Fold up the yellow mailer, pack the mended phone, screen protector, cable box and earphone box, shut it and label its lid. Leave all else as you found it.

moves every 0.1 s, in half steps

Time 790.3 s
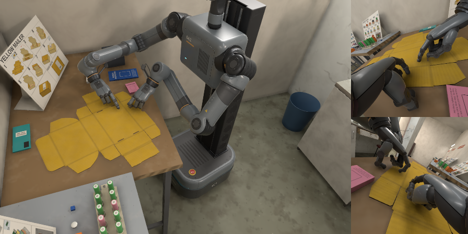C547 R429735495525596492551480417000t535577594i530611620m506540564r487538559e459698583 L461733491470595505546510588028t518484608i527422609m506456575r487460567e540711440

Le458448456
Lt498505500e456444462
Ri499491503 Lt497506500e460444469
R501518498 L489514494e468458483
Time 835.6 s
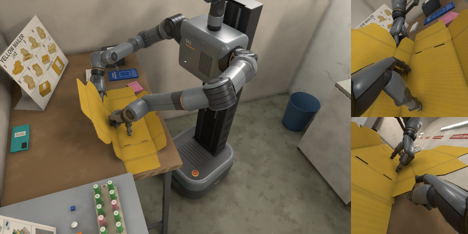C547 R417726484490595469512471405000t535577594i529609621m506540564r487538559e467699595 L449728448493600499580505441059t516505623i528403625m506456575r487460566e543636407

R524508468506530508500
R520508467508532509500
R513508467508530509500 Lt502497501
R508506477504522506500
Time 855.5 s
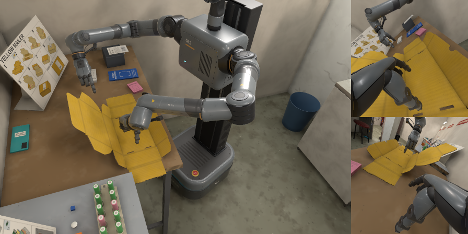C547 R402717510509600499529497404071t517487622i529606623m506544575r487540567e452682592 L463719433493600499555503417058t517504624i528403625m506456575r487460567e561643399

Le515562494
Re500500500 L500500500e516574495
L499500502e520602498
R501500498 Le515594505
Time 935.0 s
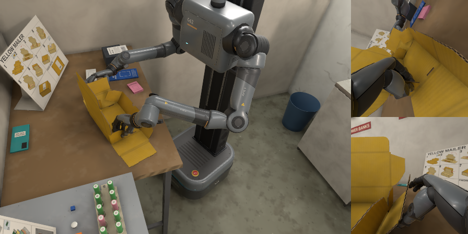C547 R413719497490561421418450472088t516494624i528599625m506599625r487541566e517697583 L453724435462590481561510421000t515462622i524449623m506448624r487445620e571690430

R515484475512490515500
R513482479516486516500
R515480480517486518500i500499500
R518482479514486520500
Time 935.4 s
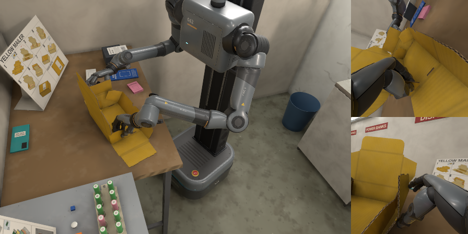C547 R416716493488568428428444459088t516494624i528599625m506599625r487541566e514696585 L453724435462590481561509421000t515462622i524449623m506448624r487445620e571690430

R518482477514486520500 L503504499499500502500
R518486477514486520500 L506510502494500506500
R518486477514486520500 L509518503489500513500
R521490475513486519500 L508522501492500510500
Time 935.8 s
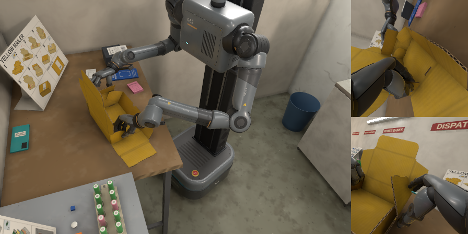C547 R420713488484574434442439446088t516494624i528599625m506599625r487541566e512696587 L453726435455586477560510421000t515462622i524449623m506448624r487445620e575691431

R520492479511488518500 L504524499
R511498487507492511500 L503524499
hold
R499502496t502500500 L503522499
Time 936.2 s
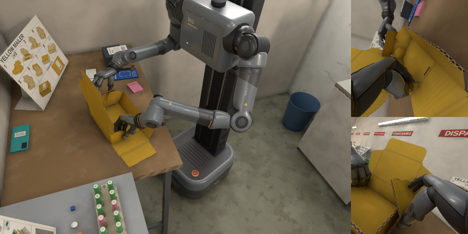C547 R422712486482575436449438441088t515494624i528599625m506599625r487541566e511695588 L454726435454586476560510420000t514462622i524450623m506448624r487445620e576692432

R499502496500500500500
hold
R501502496503500499500t503497500i500503500m500503500
R508506503511500491500
R517508512520500486500t503497500i500503500
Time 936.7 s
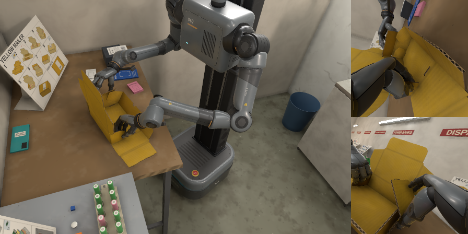C547 R423712487483578439448441438093t517492623i529602624m506602625r487541566e511695587 L454726435454586476560510420000t514462622i524450623m506448624r487445620e576692432

R528506524518504485500t502496499i500502500m500503500
R539504534511510487500m500502500
R558504534508518488500t500495498i500501499m500504500e587488500
R570504524507524492500t499498499i500502499e602480499
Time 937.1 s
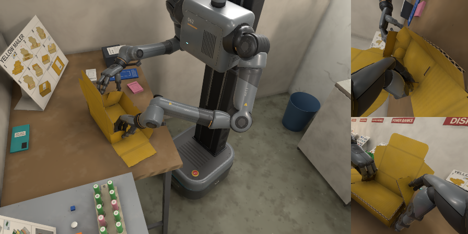C547 R432713494487584448438452438096t518488622i529606624m506605625r487541566e524694587 L454726435454586476560510420000t514462622i524450623m506448624r487445620e576692432

R555504500506530496500e600486466
R533504477503530499500e587496430
R514502477500520500500t499500500e553500444
Re518500479
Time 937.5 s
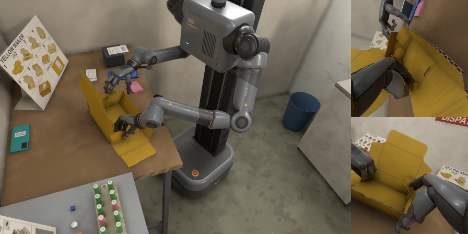C547 R441713493478585452426454451096t517487622i529605624m506607625r487541566e542692577 L454726435454586476560510420000t514462622i524449623m506448624r487445620e576692432

R498504493
R497504495i500503499
hold
hold
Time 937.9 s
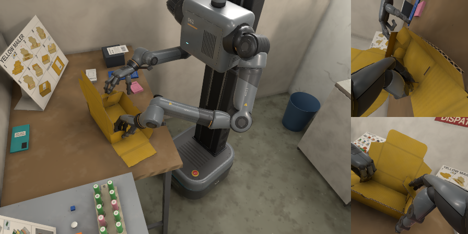C547 R441713493478585452426454451096t517487622i529607623m506607625r487541566e542692577 L454726435454586476560510420000t514462622i524449623m506448624r487445620e576692432

hold
hold
Ri500499500
hold
hold
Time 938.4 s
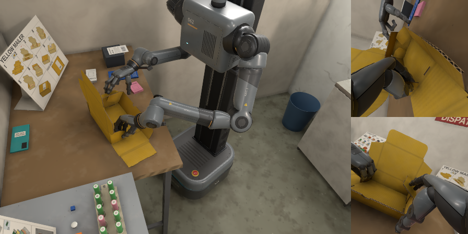C547 R441713492478585452426454451096t517487622i529608622m506607625r487541566e542692577 L454726435454586476560510420000t514462622i524449623m506448624r487445620e576692432

Ri500498501
Ri500497501
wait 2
Ri500497501
Ri500496501
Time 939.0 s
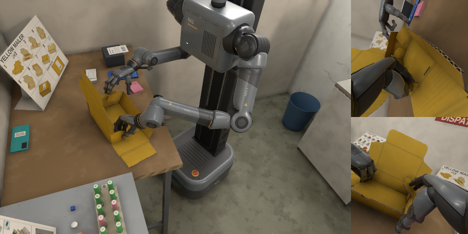C547 R441713492478585452426454451096t517487622i529607623m506607625r487541566e542692577 L454726435454586476560510420000t514462622i524449623m506448624r487445620e576692432

R498502499i499495501
hold
Ri499494502
Ri499493502
Ri499491503
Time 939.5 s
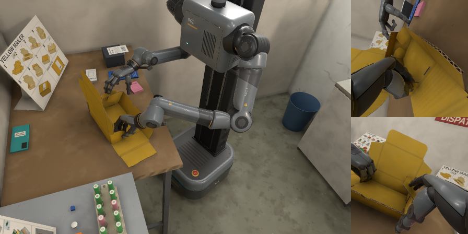C547 R441713493478585452426454451096t517487622i529604623m506607625r487541566e542692577 L454726435454586476560510420000t514462622i524449623m506448624r487445620e576692432

Ri499491503
Ri499490503
R499504497503500499500i499490502
hold
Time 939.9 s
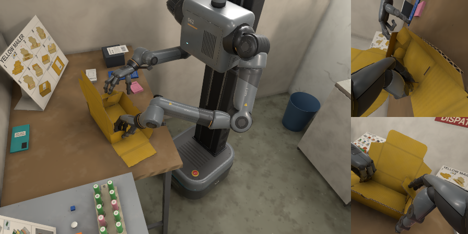C547 R441713493478585452426453451096t517487622i528600625m506607625r487541566e542692577 L454726435454586476560510420000t514462622i524449623m506448624r487445620e576692432

hold
Ri499491502
hold
hold
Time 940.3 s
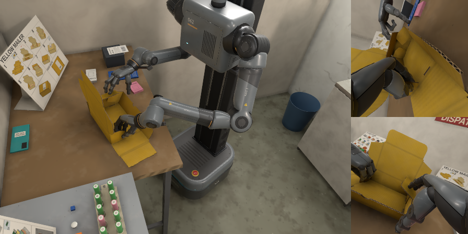C547 R441713493478585452426454451096t517487622i528597626m506607625r487541566e542692576 L454726435454586476560510420000t514462622i524449623m506448624r487445620e576692432

Ri499494501
Ri499495501
hold
Ri499496501
hold
Ri500497500
hold
Ri500497500
R499504497t500501501i499494502m500499500
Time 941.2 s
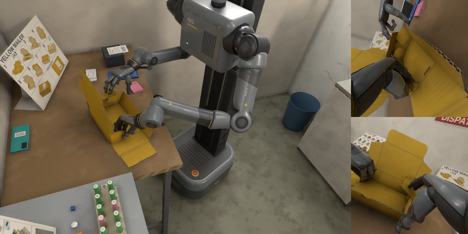C547 R441713493478585453426454451096t517487622i528599625m506607625r487541566e542692576 L454726435454586476560510420000t514462622i524449623m506448624r487445620e576692432

R501504496500500500500i499493502e499496508
R493504489500502500500t500503501i499491502m500498500e488504504
R474506476504502501500i499493501m500498500e467518491
R463508466506502502500i500502500m500499500e450526485
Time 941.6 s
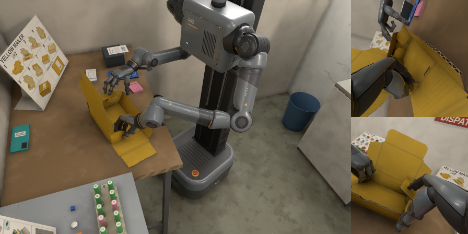C547 R440713491477585452426453452094t517488622i528594627m506605625r487541566e539694576 L454726435454586476560510420000t514462622i524449623m506448624r487445620e576692432

R460508463508500503500t500506502m500498500e443526487
R469510468516496503500t500516504i500499500m500493501r500500498e437522498
R483512475525492500500t500509503i500498500m500496501r500500497e426516513
R494514481534488495500m500498500e413510521
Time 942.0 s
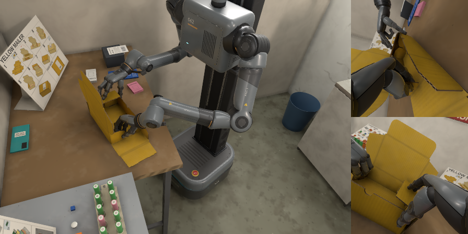C547 R433714485476589462428457445083t517497625i528593627m506600625r487541565e525698576 L454726435454586476560510420000t514462622i524449623m506448624r487445620e576692432

R499518483539488492500e412510510
R498516487532492494500
Ri501504498
R499510496505498497500i501504498
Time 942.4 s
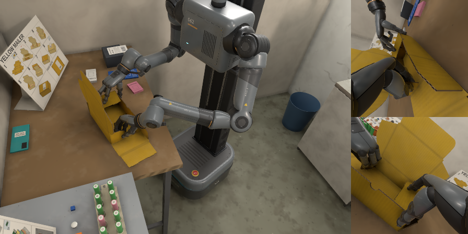C547 R433716483480596479430471434084t517497625i528592627m506603624r487541564e513700577 L454726435454586476560510420000t514462622i524449623m506448624r487445620e576692432

R498510499
Ri501504498
R497508501504494499500i501504498
R497508508507482504500i501504498
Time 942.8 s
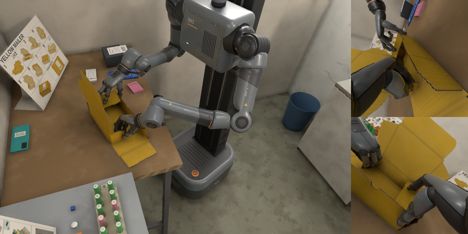C547 R434716484480596480432472432084t517497625i528592627m506604624r487541564e512699578 L454726435454586476560510420000t514462622i524449623m506448624r487445620e576692432

R497506516506472508500m500496501
R497506522504466508500t500503501i500503499m500495501
R494504519504462508500t500504501r500500499
R489504509501460509500t500505501i500502499m500495501
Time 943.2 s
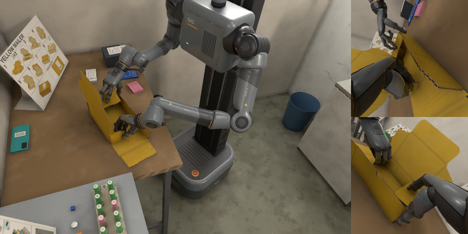C547 R433716487478595478453470417081t517499625i528592627m506601625r487541563e503693591 L454726435454586476560510420000t514462622i524449623m506448624r487445620e576692432

R490504499499458510500t500505501i500501499r500500499
R492502491499460510500t499507501i500501499m500497500r500500499
R494500487497460508500t499508501i500501499m500497500
R498502489496458505500t499508501i500501499r500500499
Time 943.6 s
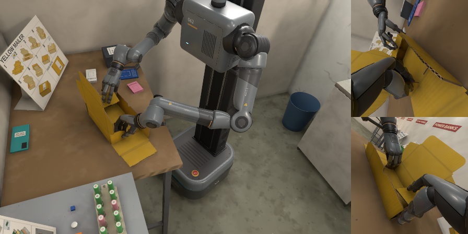C547 R432716487479593471482467407077t517500625i527589628m506597625r487541562e488682601 L454726435454586476560510420000t514462622i524449623m506448624r487445620e576692432

R499502489496458505500t500510501i500500498m500497500
R501500490496460507500t500511501m500497500r500501499
R500502494494460506500t501512501i500499498m500497500r500501499e423416510
R501502498492462504500t501514500i500498499m500496500 L503520499501500496500
